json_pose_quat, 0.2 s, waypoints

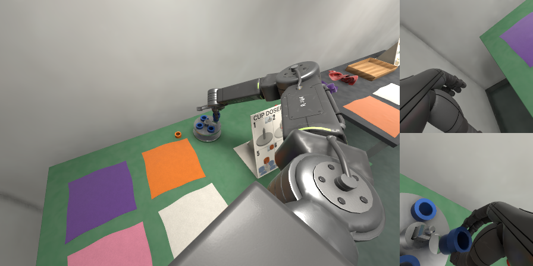R 529 -517 972, -12 -17 -98, 74 -67 3, 32, tips 13 16 104, 20 62 105, 6 60 105, -9 36 47, -18 35 43. L 369 432 1050, 0 0 -100, -100 0 0, 81, tips 13 10 103, 18 -89 104, 3 -90 105, -11 -90 102, -24 -88 86. Base. Head -40 48. Camera 114 -51 1516, 51 -43 -74, -64 -77 0
{"right": {"position": [0.529, -0.517, 0.972], "rotation": [0.053, 0.909, 0.405, -0.088], "gripper": 0.032, "thumb": [0.013, 0.016, 0.104], "index": [0.020, 0.062, 0.105], "middle": [0.006, 0.060, 0.105], "ring": [-0.009, 0.036, 0.047], "little": [-0.018, 0.035, 0.043]}, "left": {"position": [0.369, 0.432, 1.050], "rotation": [0.001, 0.707, -0.707, 0.000], "gripper": 0.081, "thumb": [0.013, 0.010, 0.103], "index": [0.018, -0.089, 0.104], "middle": [0.003, -0.090, 0.105], "ring": [-0.011, -0.090, 0.102], "little": [-0.024, -0.088, 0.086]}, "base": [0.000, 0.000, 0.000], "head": [-0.696, 0.839]}

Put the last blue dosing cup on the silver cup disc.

{"right": {"position": [0.531, -0.513, 0.957], "rotation": [0.055, 0.908, 0.405, -0.087], "gripper": 0.017, "thumb": [0.016, 0.040, 0.098], "index": [0.019, 0.049, 0.103], "middle": [0.005, 0.049, 0.102], "ring": [-0.009, 0.036, 0.046]}, "left": {"rotation": [0.002, 0.707, -0.707, 0.000]}}
